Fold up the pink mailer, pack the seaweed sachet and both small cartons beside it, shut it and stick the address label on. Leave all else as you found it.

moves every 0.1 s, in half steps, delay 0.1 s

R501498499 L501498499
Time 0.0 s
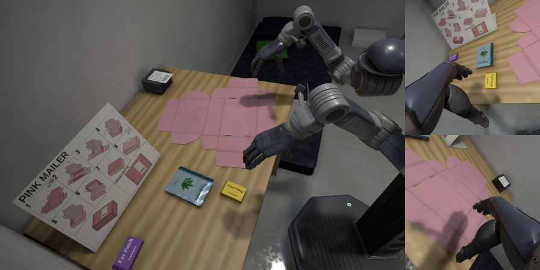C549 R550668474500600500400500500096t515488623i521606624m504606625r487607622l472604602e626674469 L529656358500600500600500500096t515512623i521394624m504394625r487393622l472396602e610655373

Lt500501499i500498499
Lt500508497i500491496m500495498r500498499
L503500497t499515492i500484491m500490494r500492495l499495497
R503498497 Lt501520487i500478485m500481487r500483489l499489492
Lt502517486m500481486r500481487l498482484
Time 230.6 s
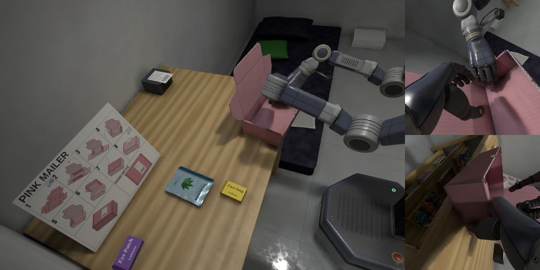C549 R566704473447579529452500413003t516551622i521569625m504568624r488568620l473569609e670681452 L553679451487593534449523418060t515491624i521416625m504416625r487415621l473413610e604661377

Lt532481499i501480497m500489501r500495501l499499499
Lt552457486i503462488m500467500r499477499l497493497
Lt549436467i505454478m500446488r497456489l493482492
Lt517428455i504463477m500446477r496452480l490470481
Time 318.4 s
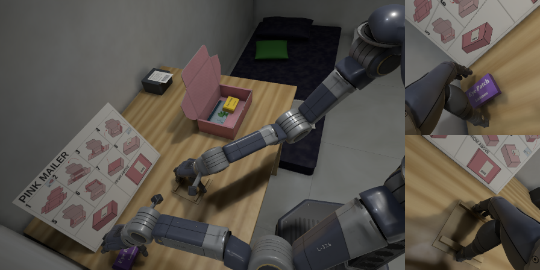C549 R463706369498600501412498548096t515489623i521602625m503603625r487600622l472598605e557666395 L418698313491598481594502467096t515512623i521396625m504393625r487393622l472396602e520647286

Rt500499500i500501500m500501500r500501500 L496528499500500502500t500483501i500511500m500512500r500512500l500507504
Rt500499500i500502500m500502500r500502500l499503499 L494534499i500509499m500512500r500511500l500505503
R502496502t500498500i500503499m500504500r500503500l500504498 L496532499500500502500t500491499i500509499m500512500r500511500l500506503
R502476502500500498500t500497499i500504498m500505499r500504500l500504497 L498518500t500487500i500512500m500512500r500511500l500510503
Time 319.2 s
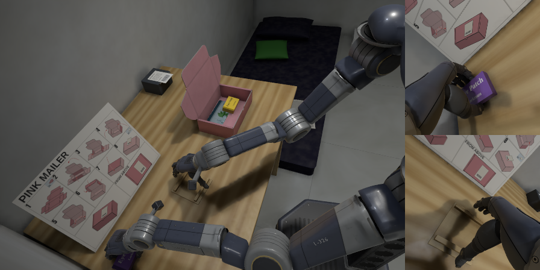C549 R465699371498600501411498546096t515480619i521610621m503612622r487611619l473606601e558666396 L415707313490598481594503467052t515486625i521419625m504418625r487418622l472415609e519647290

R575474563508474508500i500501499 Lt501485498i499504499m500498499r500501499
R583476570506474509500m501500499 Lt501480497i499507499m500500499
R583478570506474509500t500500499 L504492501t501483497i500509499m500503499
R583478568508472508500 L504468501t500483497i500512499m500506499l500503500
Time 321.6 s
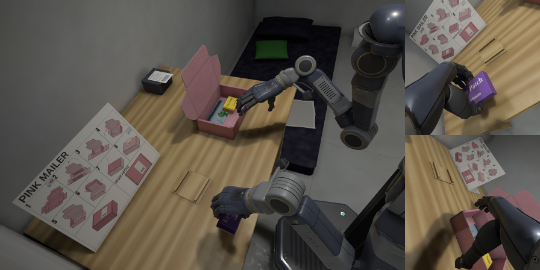C549 R530678428467594507410470469096t515480618i521613619m504614620r487614617l472612597e615684395 L503676329493600496589504454051t515484624i521419625m504418626r488418621l473423609e568680280

hold
R502500500
hold
L504500499
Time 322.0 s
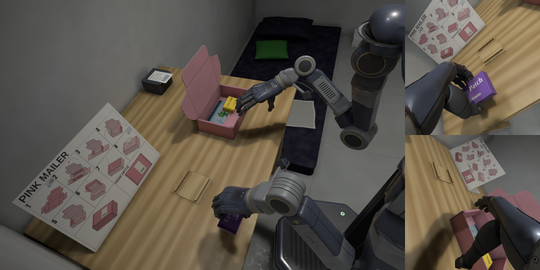C549 R530678427467594507410470469096t515480618i521613619m504614620r487614617l472612597e615684395 L503676329494600496588504453051t515484624i521419625m504418626r488418621l473423609e568680280

L502502500
hold
L502500500
hold
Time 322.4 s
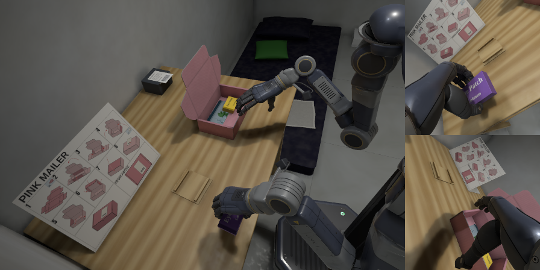C549 R530678427467594507410470469096t515480618i521613619m504614620r487614617l472612597e615684395 L503677329494600496588503453051t515484624i521419625m504418626r488418621l473423609e569680280

hold
B500497498
B501487493
B503474485
B504461477
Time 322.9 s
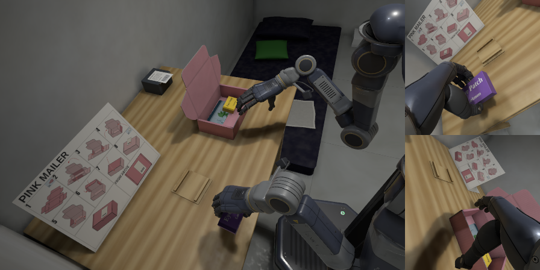C549 R531678429467594508409471470096t515480618i521613619m504614620r487614617l472612597e616684397 L503677331494600497588504453051t515484624i521419625m504418626r488418621l473423609e568680283

B505451472
B505444468
B505441466
B505442467
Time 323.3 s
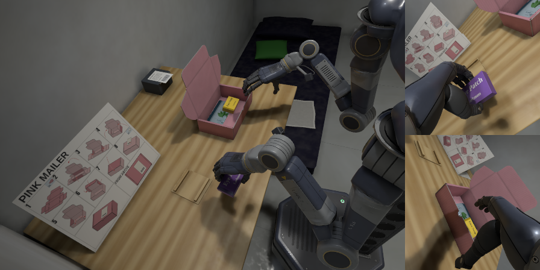C549 R541678458468594510407471478096t515480618i521613619m504614620r487614617l472612597e623684418 L505677362494600497584503445051t515484624i521419625m504418626r488418621l473423609e566680308

B505447469
Lt501483497m500505499r499502500 B504454473
B503463478
B503475485
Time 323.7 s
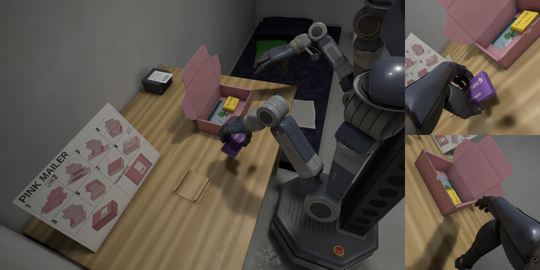C549 R556678489469594513405470487096t515480618i521613619m504614620r487614617l472612597e633684440 L511677397493600497578503438051t515484624i521419625m504418625r488418621l473423609e566680336

B501489493
hold
hold
hold
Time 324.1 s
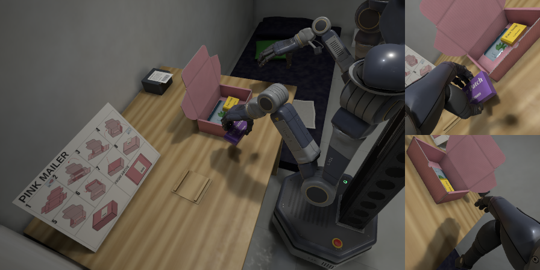C549 R561678497469594514405470489096t515480618i521613619m504614620r487614617l472612597e637684446 L513677406493600497576503435051t515484624i521419625m504418625r487418622l473423609e567680344

hold
hold
hold
hold
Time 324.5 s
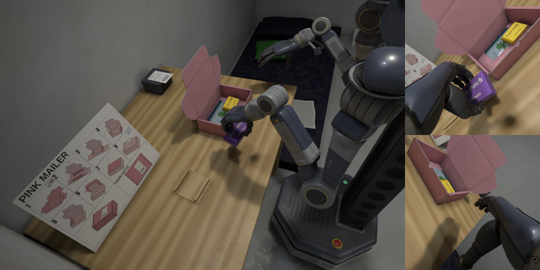C549 R561678496469594514405470489096t515480618i521613619m504614620r487614617l472612597e636684446 L513677406493600498576503435051t515484624i521419625m504418625r487418622l473423609e567680344

hold
L487506539500492500500
L472510581500484500500
L465510596500484500500
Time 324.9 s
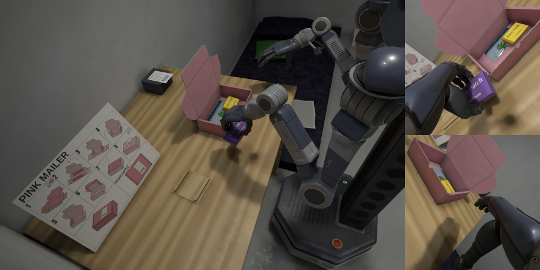C549 R561678496469594515405470489096t515480618i521613619m504614620r487614617l472612597e636684446 L512677409494600497578503437051t515484624i521419625m504418625r487418622l473423609e563679344

L465510596501482502500
L467510595501482502500
L469510594501482502500
L468512592501482502500
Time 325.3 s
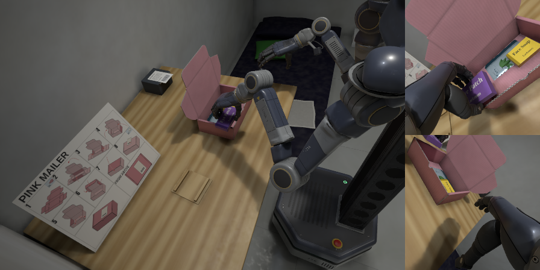C549 R560678496469594514405470489096t515480618i521613619m504614620r487614617l472612597e636684446 L504680430494600496585503448051t515484624i521419625m504418625r487418622l473423609e544672355

L469518585503484501500e461466562
L482540550503490501500
L495564513
L502572499
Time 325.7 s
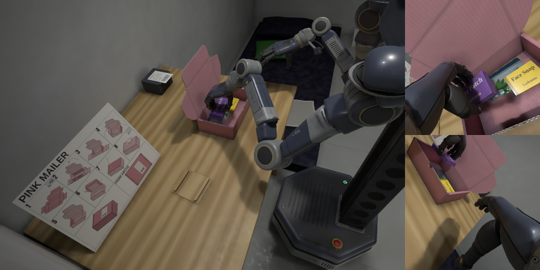C549 R560678496469594514405470489096t515480618i521613619m504614620r487614617l472612597e637683446 L497686447495600495591503458051t515484624i521419625m504418625r487418622l473423609e537666367

L503566497
L501554497
L501542497
L501522497
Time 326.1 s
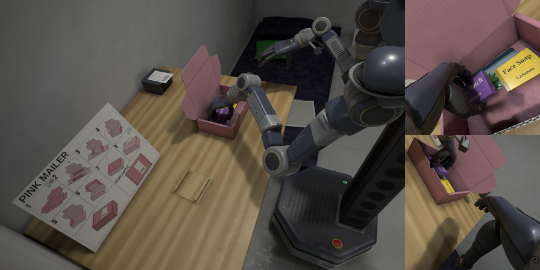C549 R561678496469594514405470489096t515480618i521613619m504614620r487614617l472612597e637683446 L498700447495600496591503458051t515484624i521419625m504418625r487418622l473423609e543671364

L502506499
hold
hold
hold
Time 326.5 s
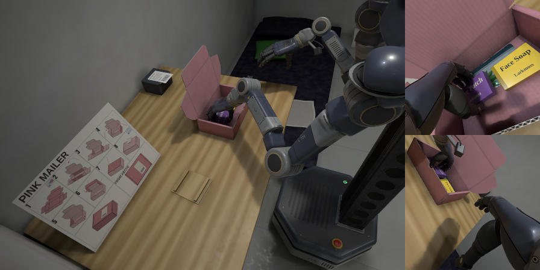C549 R561678496469594514405470489096t515480618i521613619m504614620r487614617l472612597e637683446 L497704447494600496591503458051t515484624i521419625m504418625r487418622l473423609e544672364

hold
L499498498
L499496498
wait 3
R484494503504484500500t500507504i500494504m500492504r500492505l501487508 Lt500491499i500506500m500503499r500501500
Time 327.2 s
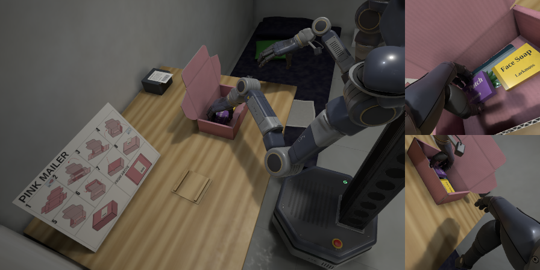C549 R561678496469594514405470489096t515480618i521613619m504614620r487614617l472612597e637683446 L497703447494600496591503458051t515484624i521419625m504418625r487418622l473423609e544672364

R465490510511470499500t500511506i500490506m500489505r500489505l501485509 Lt501500500i500501500m500501500r500501500
R458490513513466499500t500511505i500489505m500489504r500488504 L500500500t500502500i500499500m500498500r500498500l500498500
R459490510511464499500t500511503i500488503m500490502r500488501 L500492500t500502500i500497500m500497500r500497500l500497500
R460490510511464499500t500510501i500491501m500487500r500489500 L502452499t500503500i500496500m500496500r500495500l500495500e478484504
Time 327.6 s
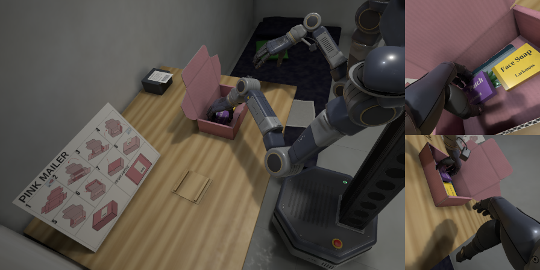C549 R553676498467593514410473467096t515490624i521603625m504603625r487603622l473598605e629684456 L497703447494600496591503458054t515487624i521418625m504417625r487418622l473422609e544672364

R461488511513466500500i500487500m500488500r500489500 L503412497t500509500i500492500m500492500r500492500l500490500e463472511
R461488511513466500500i500495500m500495500r500496500l499509496 L498410492499508503500t500511500i500492500m500493500r500493500l500488499e465474505
R460488510511466499500t500505500i500496500m500495500r500496500 L496430486498516505500i500495500
R459488510511466499500t500505500i500497500r500497500 L492456477498524505500t500504500m500499500r501498500
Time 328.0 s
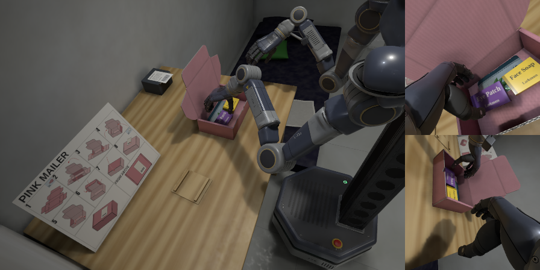C549 R543674501463592513422477442078t515499624i521591625m504592625r487592622l472602604e619683468 L497687446492600496589505454071t515496624i521409625m504409625r487409622l472409608e538668365

R459488510511466499500t500506500 L489478472499532507500l500498500
R460490510511466499500t500503500i500499500m500499500l500501499 L488488468498536510500
R460488510513466500500t500509500i500496500m500498500 L488488468497536508500
R461488511513466500500t500501500i500499500m499500500l501485507 L488488468497536508500
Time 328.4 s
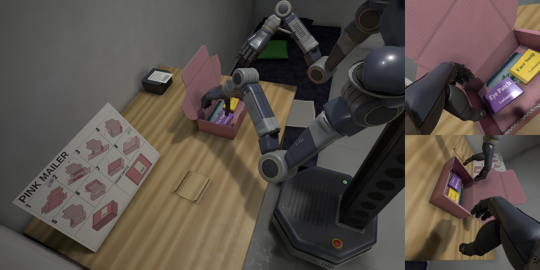C549 R534672504461591511441484421069t515504624i521589625m504588625r487589622l472606601e609678479 L494682440485599497574509434074t515498624i521408625m504409625r488408622l473408608e538668358

R461490511511464499500i501500500l501485508 L488488468500536509500
R459490510511464499500i500502500m500501500 L488488468500536509500e502494457
R459488510513466499500 L488486468498536510500
R460490510513466499500 L488486468498536510500
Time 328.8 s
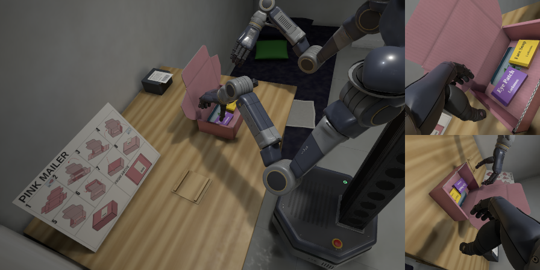C549 R525670506459591508462491408067t515506624i521588625m504588625r487589622l472593608e600670489 L491679435479598500555512418074t515498624i521408625m504409625r488408622l473408608e540668348

R462494509512466497500 L488488468497538508500
R462494509511466495500 L488488468497536508500
R460494510510466493500 L486488469498536510500
R460496510510468493500 L488488468498536510500
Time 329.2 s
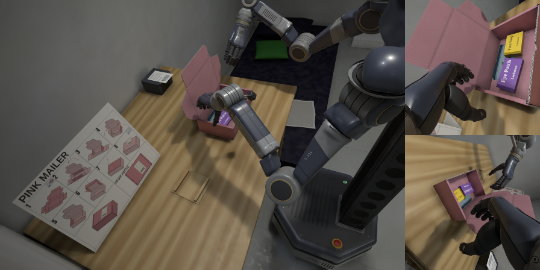C549 R515669508460592505491501400067t515505624i521588625m504588625r487589622l473591609e590659497 L487676427472596506526513404074t515498624i521408625m504409625r488408622l473408608e540666340

R461496507511468495500 L488486468497536508500
R461496507513466494500 L487488467497536508500
R462496509513466494500 L488488468499536507500
R468494508509472496500 L490490474499530507500
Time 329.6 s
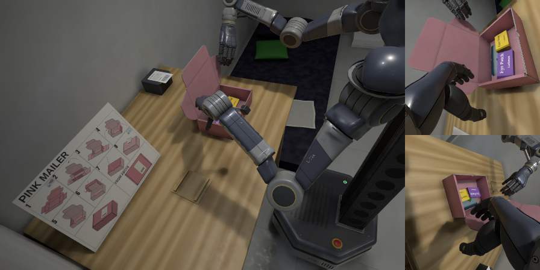C549 R507668510464593503514508401067t515505624i521588625m504588625r487589622l473591609e580643501 L484674421469594511501512401074t515498624i521408625m504409625r488408622l473408608e538662334

R476496505507478497500 L491490480499524507500
R478498504507480497500 L494492483498522505500
R478496486505486497500 L492492477498526505500
R478496457502492499500 L487490473499532507500e482474489
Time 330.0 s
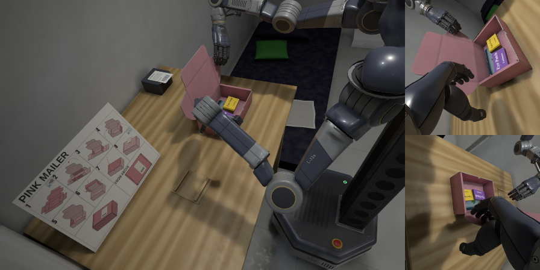C549 R499668511467594502535514407067t515505624i521588625m504588625r487589622l473591609e570624499 L481672416467593518477511403074t515498624i521408625m504409625r488408622l473408608e536659332

R476500438 L486488469498534510500
R474498430 L488488468498536510500
R485500448 L483488482494536507500
R496498478 L477492502492536506500
